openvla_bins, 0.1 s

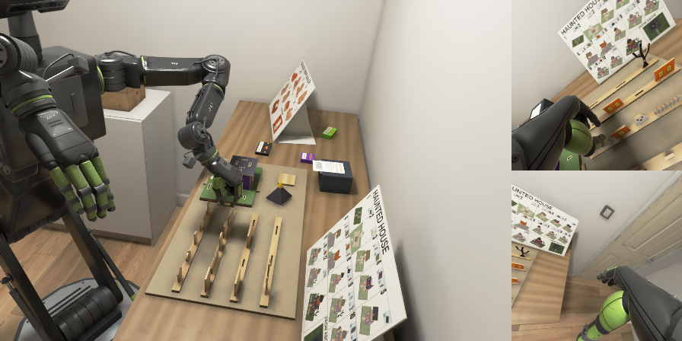R -278 35 638, -7 85 52, 83 34 -45, 96, tips 15 -12 123, 21 106 124, 4 106 125, -13 107 122, -28 104 102. L -83 93 1161, -6 86 51, -99 -13 10, 6, tips 15 -32 124, 15 -62 126, 6 -44 75, -10 -40 66, -21 -39 60. Base. Camera 806, 7 -85 -52

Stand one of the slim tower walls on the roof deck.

128 128 128 128 128 128 255 128 128 128 128 128 128 128 128 128 128 128 128 128 128 128 127 137 129 128 128 128 19 128 128 128 128 128 128 128 128 128 128 128 128 128 128 128 128 128 128
